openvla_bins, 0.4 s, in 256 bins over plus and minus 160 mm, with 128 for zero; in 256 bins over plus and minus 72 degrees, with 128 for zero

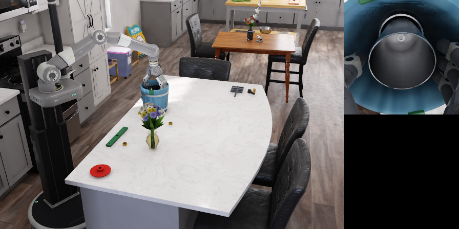R -127 -196 2695, 3 90 44, 88 19 -44, 121, tips 0 -73 176, 30 65 180, 0 71 178, -30 69 178. Base. Camera 1234, -1 -89 -46

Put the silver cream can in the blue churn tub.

128 118 123 128 128 128 202 128 128 128 128 132 127 128 128 128 128 129 127 128 128 128
